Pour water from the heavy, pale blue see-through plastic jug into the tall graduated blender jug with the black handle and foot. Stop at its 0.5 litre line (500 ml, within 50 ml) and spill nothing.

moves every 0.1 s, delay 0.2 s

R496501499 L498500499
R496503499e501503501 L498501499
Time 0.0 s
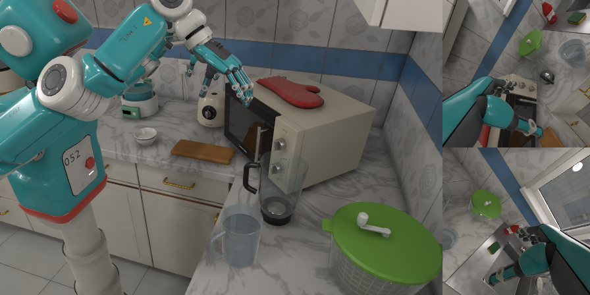C534 R502550365500600500595500470063t510492581i514569582m503570583r492570580l481569568e442546360 L488570451500600500404500530064t510508581i514431582m503430583r492430580l481431568e439570480

R496507499e501508501 L498506499e500505500
R496514498e502515501 L498512499e500512500
R497520499e502522500 L498518499e500519500
R497525499e507531493 L498524500e502526500
R496527498e509534491 L498525500e504529499
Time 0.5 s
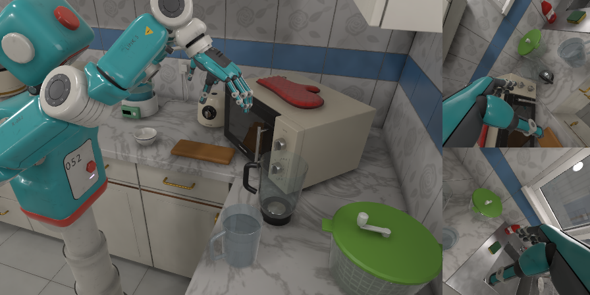C534 R502554365500600500595500470063t510492581i514569582m503570583r492570580l481569568e443549360 L488574451500600500404500530064t510508581i514431582m503430583r492430580l481431568e439573480

R496526498e506531495 L498524499e503527499
R496523499e503525500 L497522499e502523499
R496521499e502523502 L497521499e501522500
R496521499e502523502 L497521499e502522499
R497522499e502523501 L498520500e502522499
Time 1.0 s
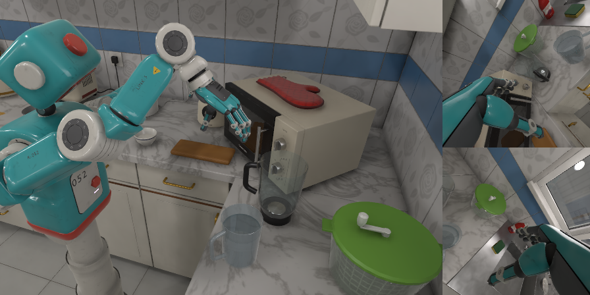C534 R502567365500600500595500470063t510492581i514569582m503570583r492570580l481569568e446565357 L488587451500600500404500530064t510508581i514431582m503430583r492430580l481431568e441588480

R497522499e502522501 L498521500e502522499
R497521499e501521502 L498520499e501521500
R497521499e502522502 L498521499e502522499
R496521499e503523501 L498521499e503523499
R497521499e503523501 L497521499e503523499
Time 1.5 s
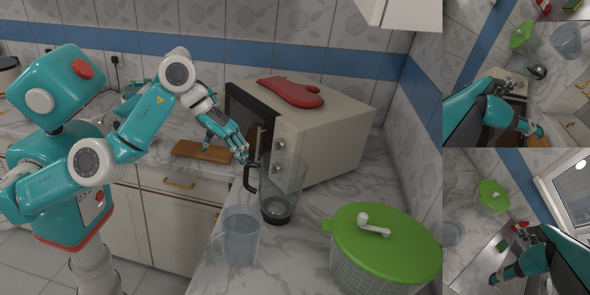C534 R502578365500600500595500470063t510492581i514569582m503570583r492570580l481569568e447577356 L488599451500600500404500530064t510508581i514431582m503430583r492430580l481431568e442600479

R497520499e502521502 L497519500e502521499
R497518499e501519503 L498517500e501518500
R496514500e499514504 L498514499e499512500
R496509500e497507505 L497508499e497506501
Re498502504 L497502500
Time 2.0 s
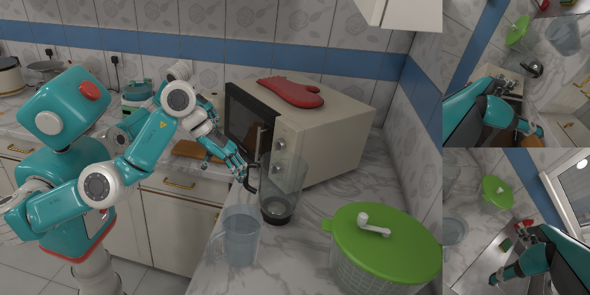C534 R502589365500600500595500470063t510492581i514569582m503570583r492570580l481569568e448589357 L488609451500600500404500530064t510508581i514431582m503430583r492430580l481431568e443612479

hold
hold
hold
hold
Rt502501500i500501499
R497500499t515509502i502509496m500505499r500502500
